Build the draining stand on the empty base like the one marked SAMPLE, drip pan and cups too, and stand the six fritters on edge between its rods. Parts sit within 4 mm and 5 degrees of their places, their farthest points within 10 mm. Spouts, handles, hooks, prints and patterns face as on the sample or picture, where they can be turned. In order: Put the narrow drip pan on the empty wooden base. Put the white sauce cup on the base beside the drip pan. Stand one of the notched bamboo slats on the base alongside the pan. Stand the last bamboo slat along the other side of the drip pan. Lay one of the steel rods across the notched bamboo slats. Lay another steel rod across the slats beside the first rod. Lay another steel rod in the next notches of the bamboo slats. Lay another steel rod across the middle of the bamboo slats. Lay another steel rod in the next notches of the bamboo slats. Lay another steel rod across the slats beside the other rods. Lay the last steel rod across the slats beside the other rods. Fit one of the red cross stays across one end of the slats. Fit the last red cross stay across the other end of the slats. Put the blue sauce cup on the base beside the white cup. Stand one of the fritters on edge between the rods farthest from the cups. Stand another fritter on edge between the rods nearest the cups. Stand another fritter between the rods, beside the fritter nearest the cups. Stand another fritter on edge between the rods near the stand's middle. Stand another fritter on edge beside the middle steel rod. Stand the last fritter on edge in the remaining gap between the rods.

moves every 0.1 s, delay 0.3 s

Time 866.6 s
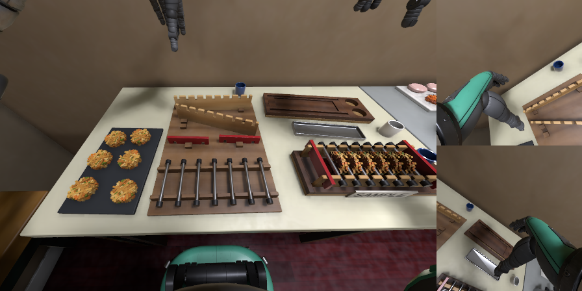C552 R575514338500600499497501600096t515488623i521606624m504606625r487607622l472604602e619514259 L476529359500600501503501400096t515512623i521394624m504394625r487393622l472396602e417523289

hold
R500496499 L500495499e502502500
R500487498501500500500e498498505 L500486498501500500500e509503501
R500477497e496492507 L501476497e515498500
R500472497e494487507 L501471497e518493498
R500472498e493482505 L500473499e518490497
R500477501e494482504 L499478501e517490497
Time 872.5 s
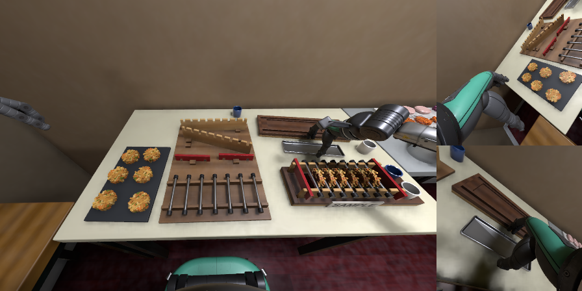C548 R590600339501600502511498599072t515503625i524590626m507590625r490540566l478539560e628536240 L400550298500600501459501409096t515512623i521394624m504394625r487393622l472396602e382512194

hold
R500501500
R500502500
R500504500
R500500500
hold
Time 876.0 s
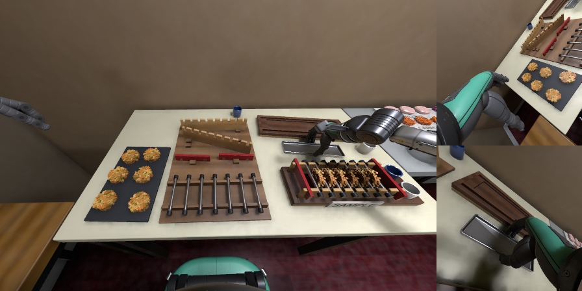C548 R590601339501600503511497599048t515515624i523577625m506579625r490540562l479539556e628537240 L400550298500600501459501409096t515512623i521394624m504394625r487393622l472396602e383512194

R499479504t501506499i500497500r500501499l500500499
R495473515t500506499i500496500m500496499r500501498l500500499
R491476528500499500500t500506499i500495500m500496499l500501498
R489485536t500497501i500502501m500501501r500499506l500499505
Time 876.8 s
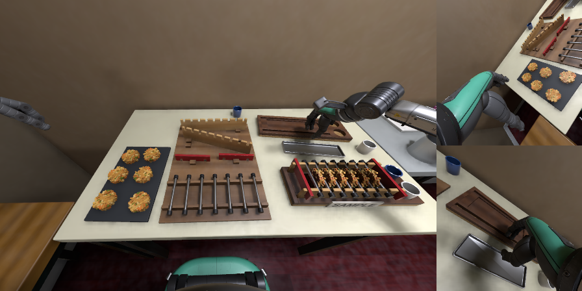C548 R587590350501600502510498599035t515524623i523573625m506574625r490540562l478540556e626539248 L400550298500600501459501409096t515512623i521394624m504394625r487393622l472396602e383512194

hold
Rl501500501
R500500499t500497500i500503500m500503500
R503500491t500491500i500508500m500508500
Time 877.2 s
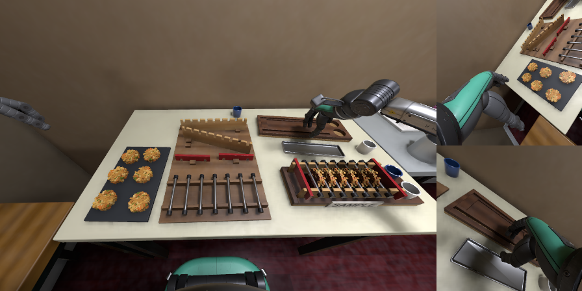C548 R586590351501600503510497599039t515520624i524574626m506574625r490540565l478539559e625540251 L400550298500600501459501409096t515512623i521394624m504394625r487393622l472396602e382512194

R506502482499500500500t500486500i500513500m500513500
R509508474498500500500t500488500i500512500m500512500
R509514471
R506519479
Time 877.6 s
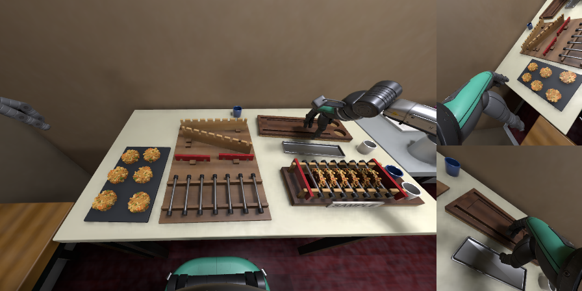C548 R588590348501600503510497599054t515512624i524581626m506581625r490540566l479539559e627539247 L400550298500600501459501409096t515512623i521394624m504394625r487393622l472396602e383512193

R502519491
R500513500
R500506501
hold
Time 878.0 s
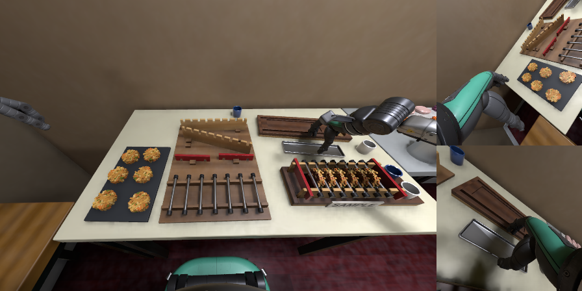C548 R590596340501600501510498599069t515505624i524589626m506589625r490540566l479539559e628536241 L400550298500600501459501409096t515512623i521394624m504394625r487393622l472396602e382512194

hold
hold
hold
hold
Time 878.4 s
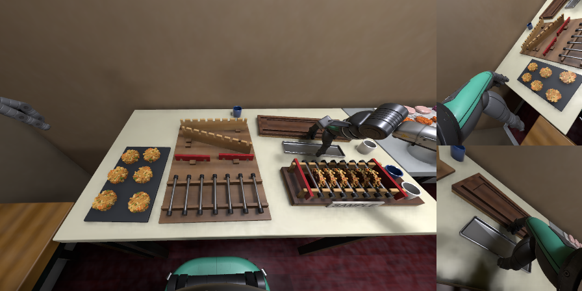C548 R590598340501600501510499599069t515505624i524589626m506589625r490540566l479539559e628537240 L400550298500600501459501409096t515512623i521394624m504394625r487393622l472396602e382512193

R500505502499500500500
R500510503499501501500
R499514503499501501500
R500512501
R500512500
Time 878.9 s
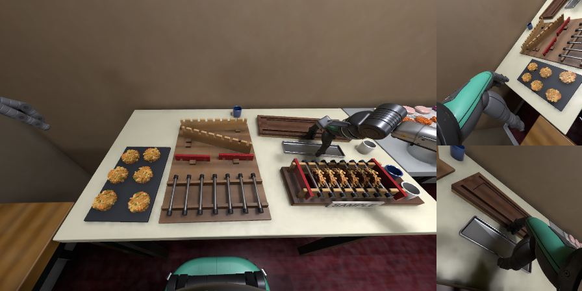C548 R590600340501600500511500599069t515505624i524589626m506589625r490540566l479539559e628537241 L400550298500600501459501409096t515512623i521394624m504394625r487393622l472396602e383512194

Rm500503501
Rm500503501
hold
Rm501505502
